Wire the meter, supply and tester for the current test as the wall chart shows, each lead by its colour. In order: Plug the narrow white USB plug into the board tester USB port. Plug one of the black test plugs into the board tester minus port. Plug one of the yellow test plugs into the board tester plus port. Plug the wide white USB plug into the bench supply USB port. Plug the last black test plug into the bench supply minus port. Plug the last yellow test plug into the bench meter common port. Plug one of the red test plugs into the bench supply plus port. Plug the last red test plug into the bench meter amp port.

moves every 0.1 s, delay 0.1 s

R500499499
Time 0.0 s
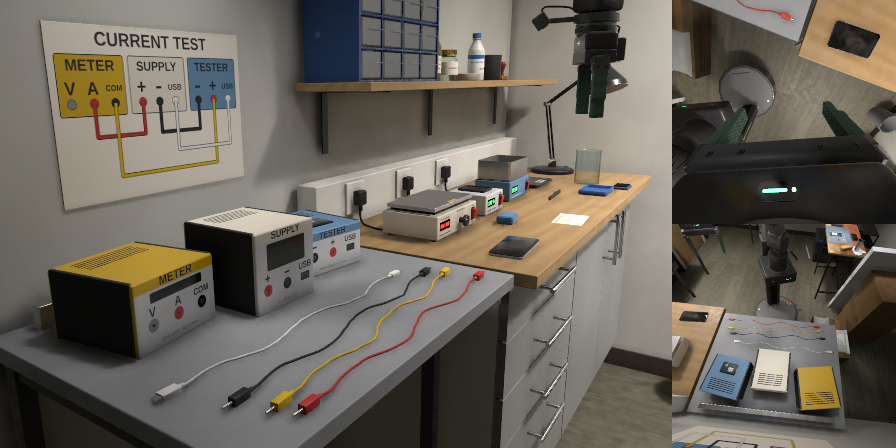C514 R606517498500600500522500598110e627432412

R493499500501502501500
R483497501503506502488
R474496503506512503500
R468494504510517505469
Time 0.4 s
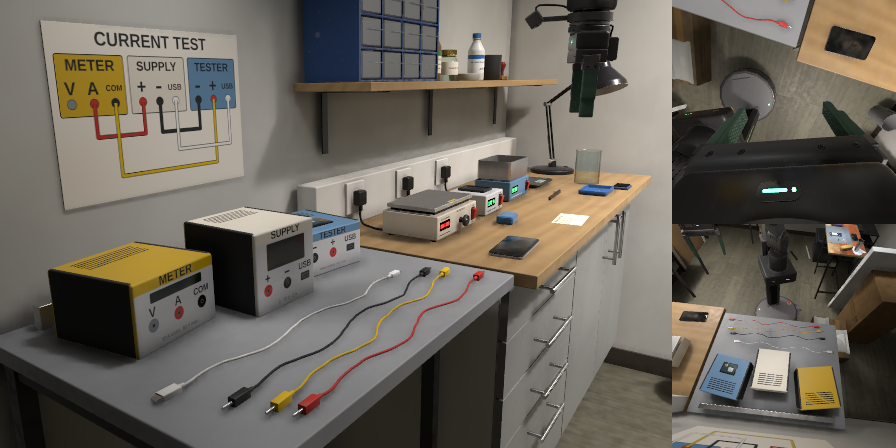C514 R601516499498600503528498596102e626432412

R466494505511520507500
R466494505512521507481
R466494506512521507500
R465493505512521508481
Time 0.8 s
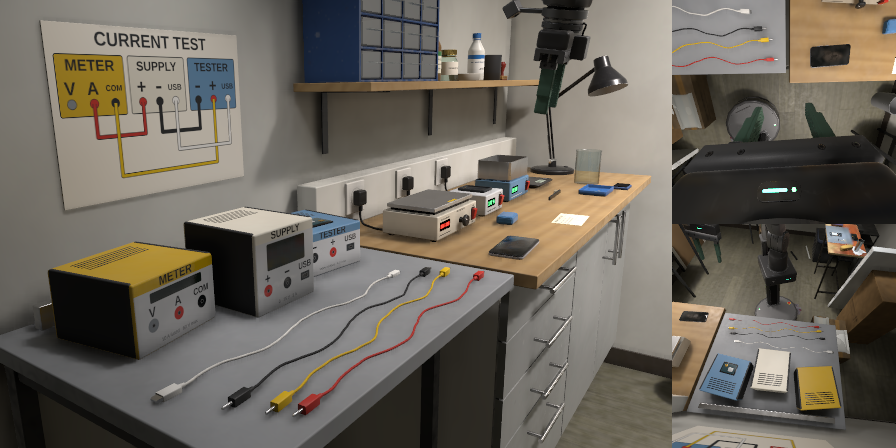C514 R587514502493598521556486582060e625431408

R465493504512521508500
R466493504512521507490
R466494505511521507500
R466495505511522507500
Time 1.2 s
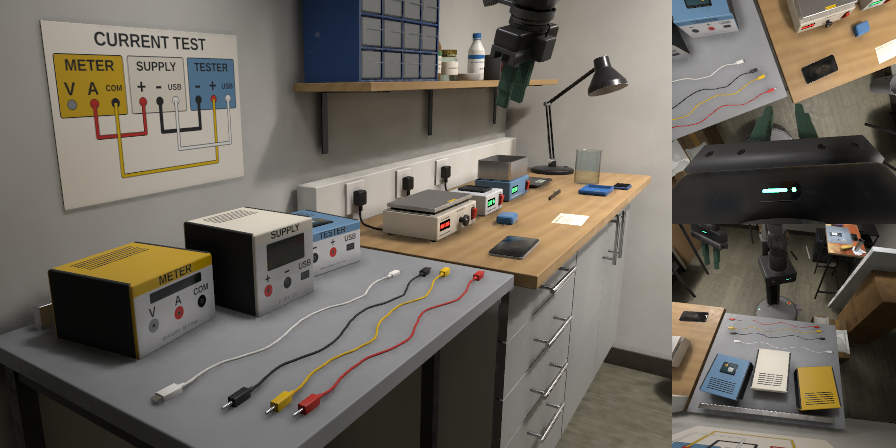C514 R572511504493591540580481558031e623431406

R466494505512522507500
R466494504512521507500
R467494504512521508500
R467494504512521508500
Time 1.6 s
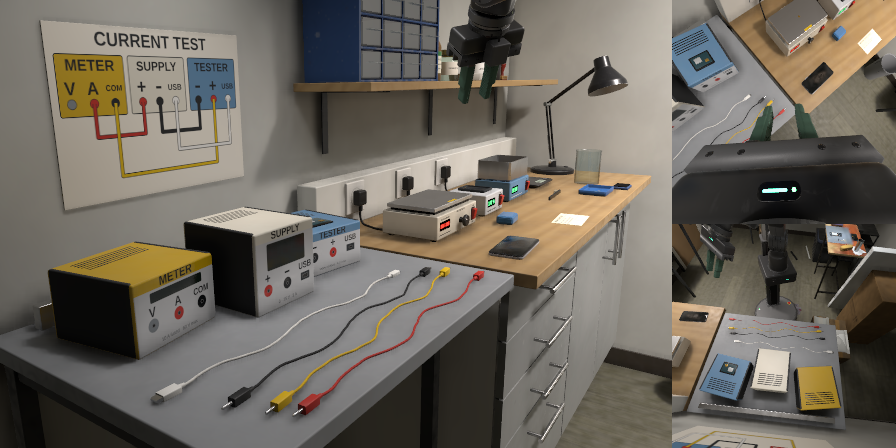C514 R557509507500583556595483526031e616433408

R467494504512521507500
R467494504512522507500
R466494504512522507500
R465494503512521507500
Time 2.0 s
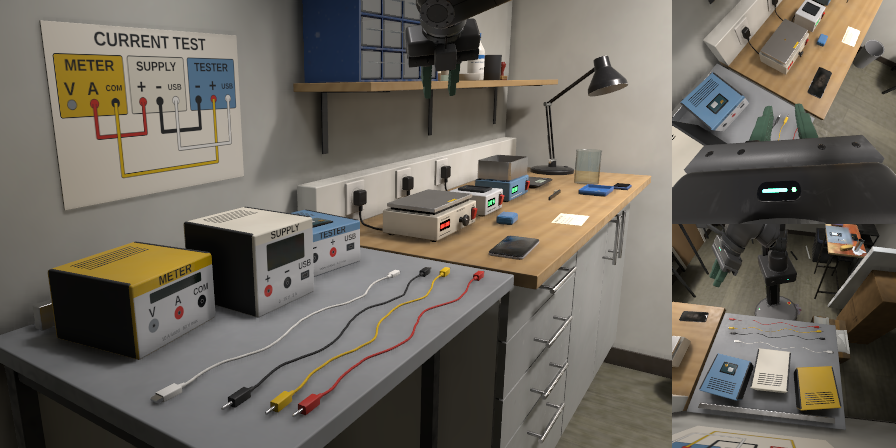C514 R542507509512573568599491492031e604437412

R468495503509516506500
R473496503505508503500
R484496502
R494497500
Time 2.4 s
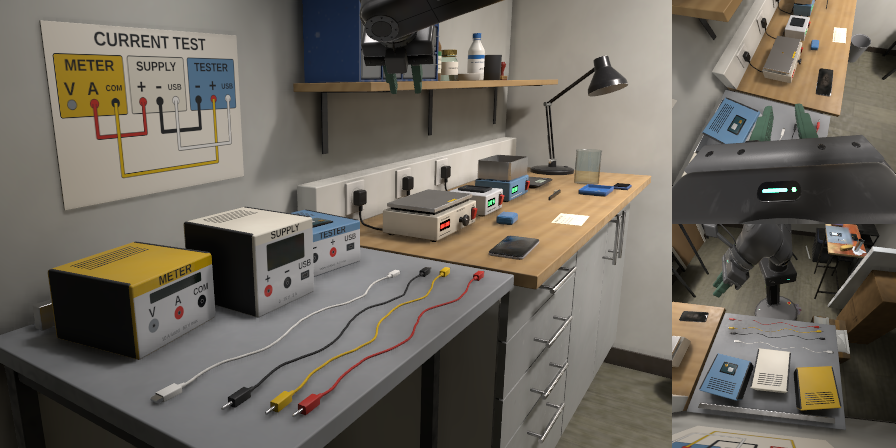C514 R529505510521566572596499473031e589444416

R500499499500500501500
hold
R501500499500500500500
R501500499
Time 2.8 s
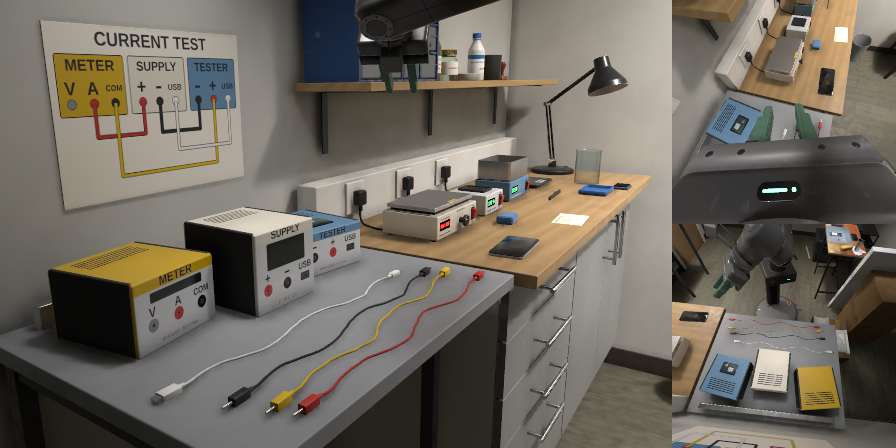C514 R528505510521566572596500472031e588444417

R501503499e500504500
R501507499e500509500
R501512499e500514500
R501516499e500517500
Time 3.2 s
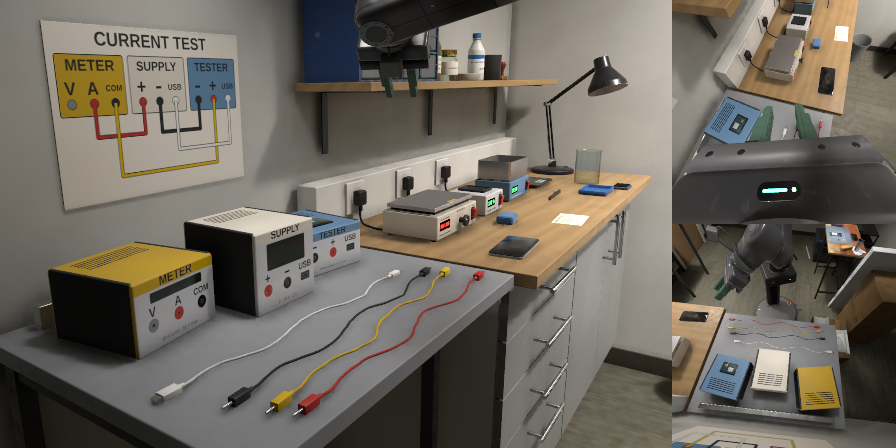C514 R528507510521566572596500473031e588446417

R501519499e500520500
R501523499e499521500
R501525499e499521501
R501522499e499520500
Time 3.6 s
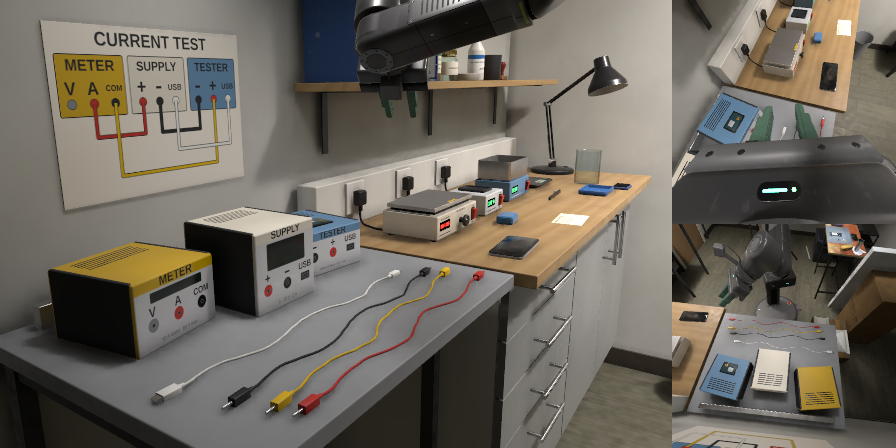C514 R528517510521566572596500473031e588454417

R501519499e500520500
R501518499e500520500
R501518499e500520500
R501518499e500520500
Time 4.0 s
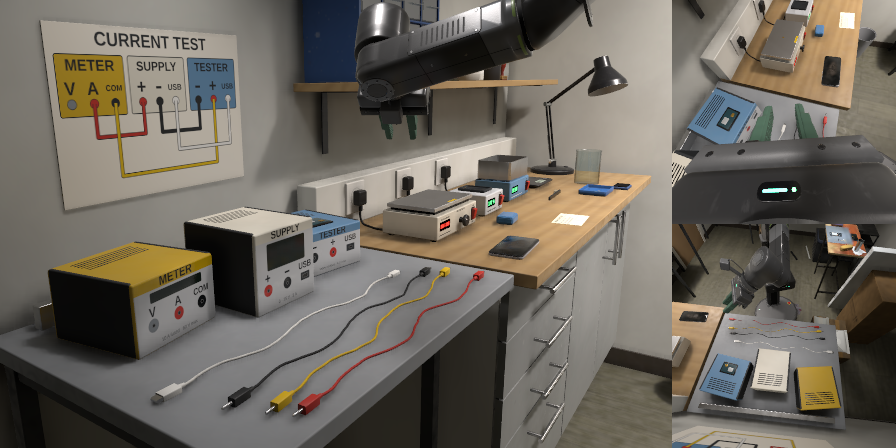C514 R528526510521566572596500473031e588463417

R501518499e500520500
R501520499e500520500
R501520499e500520500
R501519499e500520500
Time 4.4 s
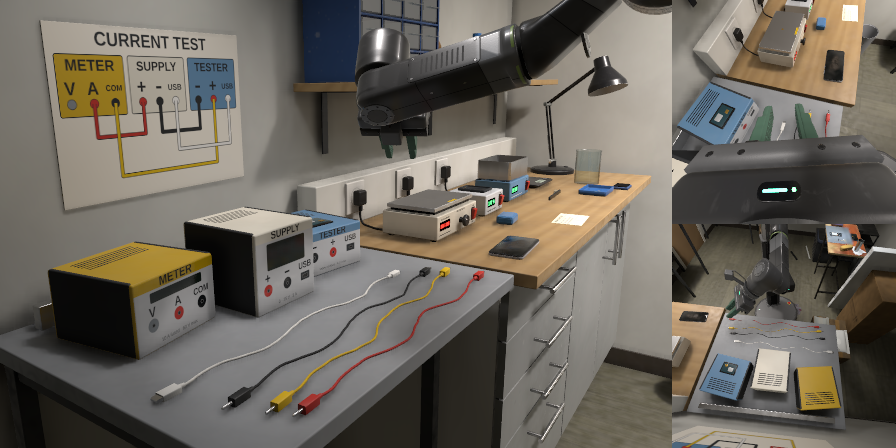C514 R528535510521566572596500473031e588471417

R501518499e500520500
R501518499e500520500
R501518499e500520500
R501519499e499521500
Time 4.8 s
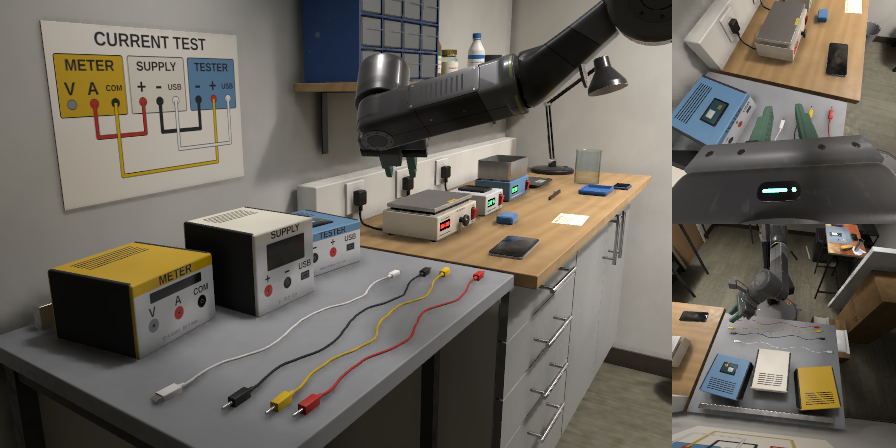C514 R528543510521566572596500473031e588480417

R501519499e500521500
R500520499e499521500
R500519499e499521500
R501520499e500521500
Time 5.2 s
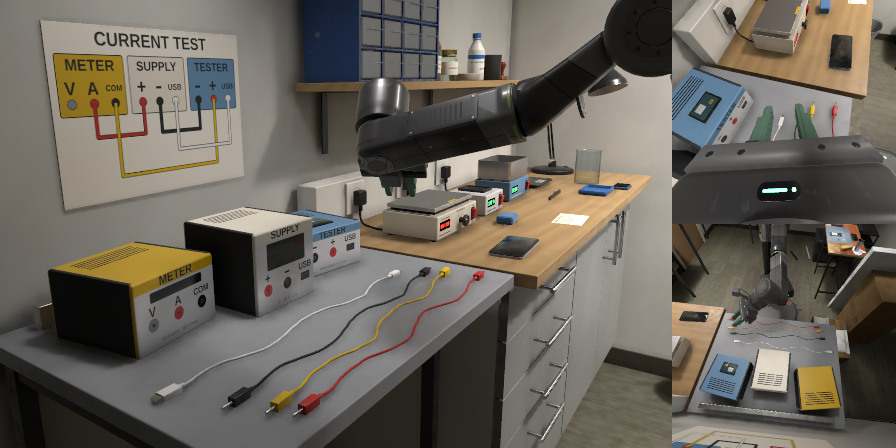C514 R528552510521566572596500473031e588489417

R501520499e500521500
R501519499e500521500
R501520499e500521500
R501520499e500521500
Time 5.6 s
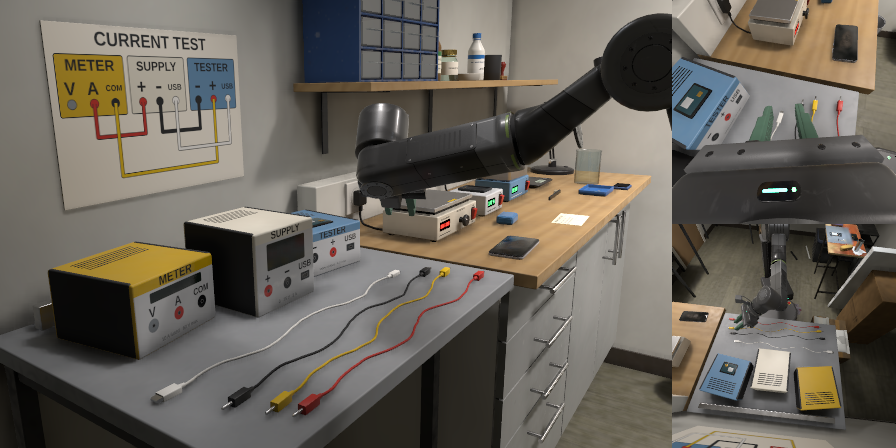C514 R528561510521566572596500473031e588498417

R501520500e500521500
R501520500e499521500
R501520499e500521500
R501519499e500521500
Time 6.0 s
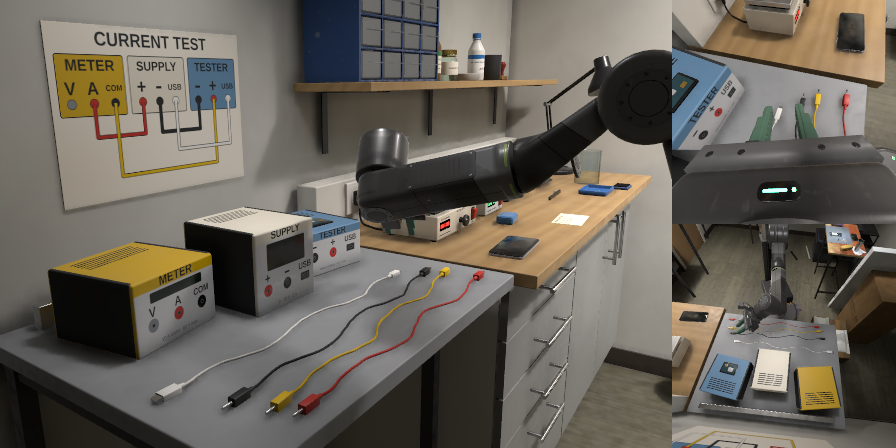C514 R528570510521566572596500473031e588507417

R501516499e500521499
R501512499e501518499
R500507499e500512500
R500503499
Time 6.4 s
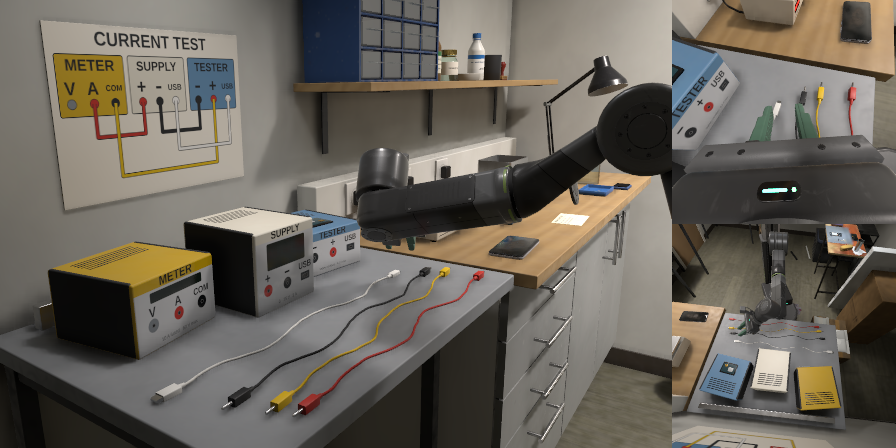C514 R528577510521566572596500473031e588516417

hold
hold
hold
R500505507
R498510515
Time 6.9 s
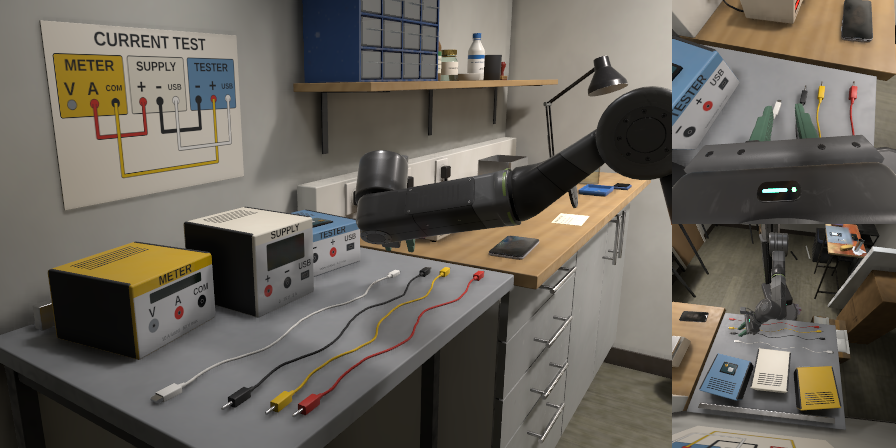C514 R528577510521566572596500473031e588517417

R497516519
R497519517501500500500
R498522513
R498523509
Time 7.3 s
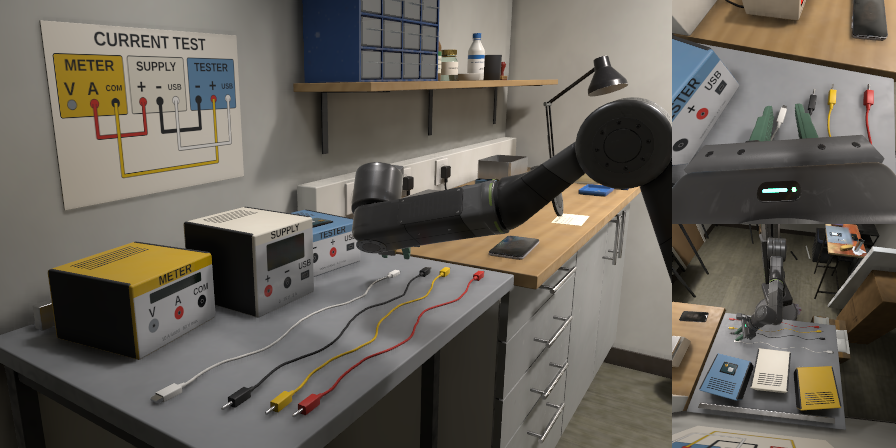C514 R527583517521566572596500472031e584520422

R500518504
R501512501
hold
R501501499
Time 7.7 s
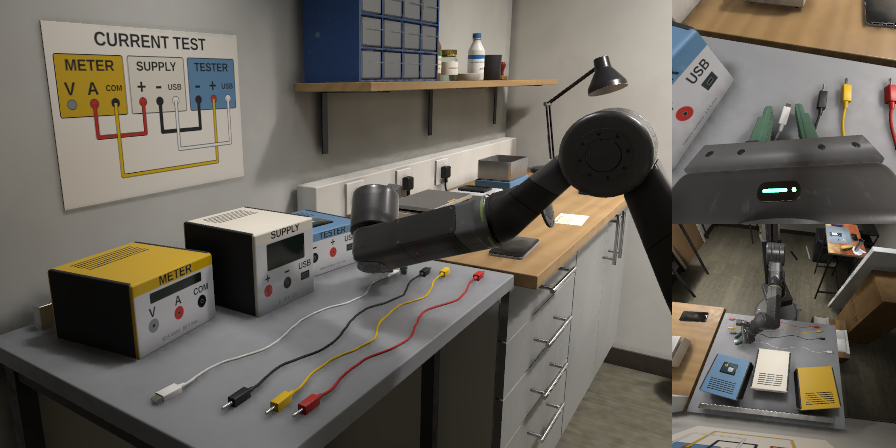C514 R526592520521566573596500472031e581523424

hold
R500499499500500500469
hold
hold
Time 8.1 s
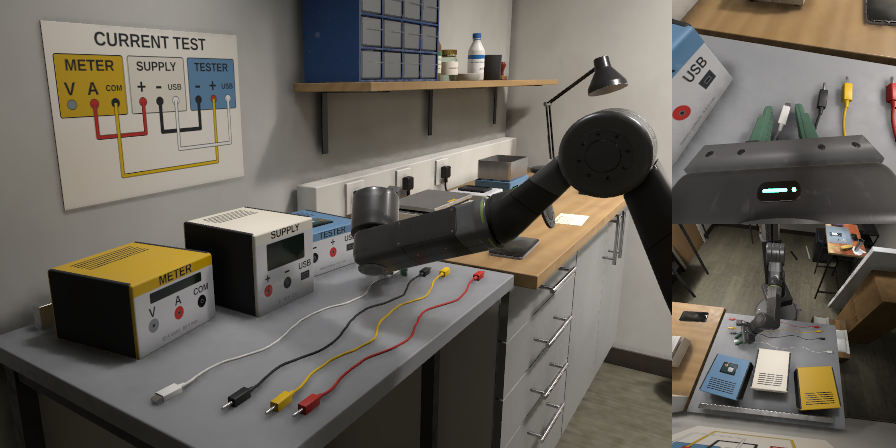C514 R526592520521566573596500472031e581523424

hold
hold
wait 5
R502499499
hold
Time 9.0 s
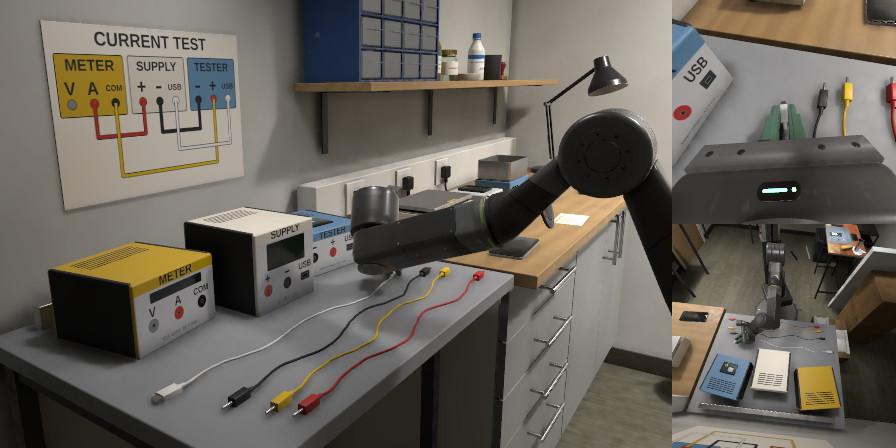C514 R526592520521566573596500472011e581523424

hold
hold
R499490500500496500500
R498481501500492500500
R499479501500487501500
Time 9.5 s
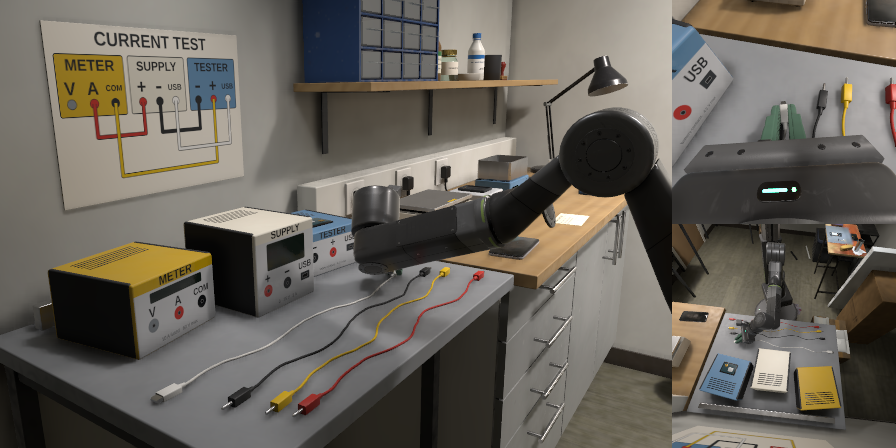C514 R526591520520566573597500475011e582522424

R499484500500483500500
R500485498500482500500
R500487497500481500500
R499492497500481501500
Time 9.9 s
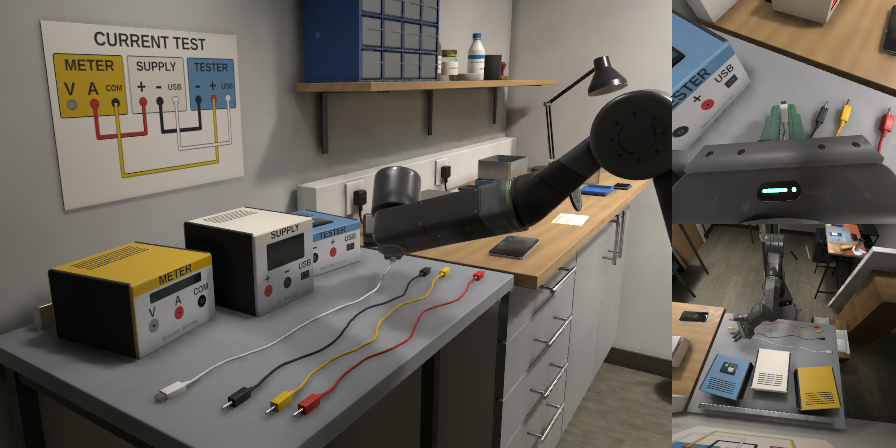C514 R525583521503566575600500497011e590517421

R498497499500481501500
R494500503500481500500
R491500506500481500500
R490501508500481500500
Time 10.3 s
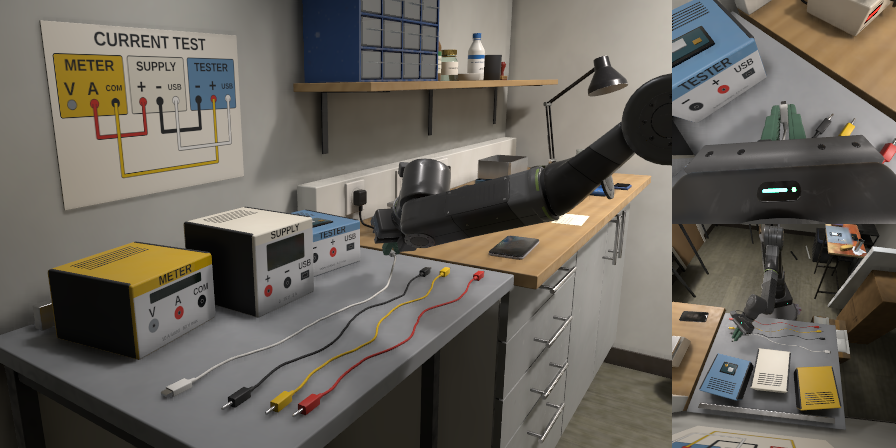C514 R524582521481566573597500525011e597513419

R490500508500481500500
R490500508500481500500
R489500508500481500500
R490500508500481500500
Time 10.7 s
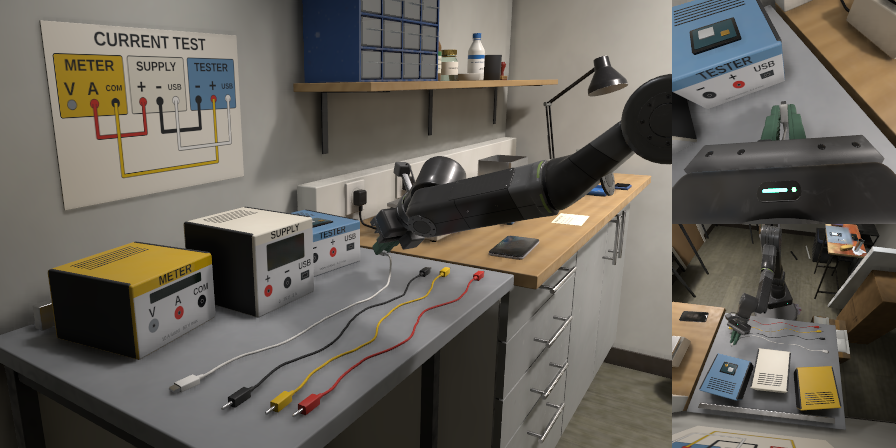C514 R519582524462566565586500551011e599513421

R489500508500482500500
R487500510500487500500
R485501512500492500500
R490500508
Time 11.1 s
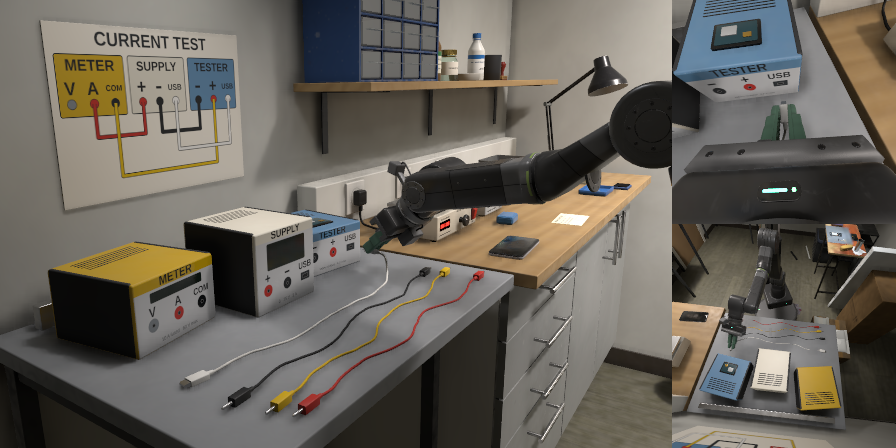C514 R514583529447566553571500570011e597516427

hold
hold
hold
R498499502
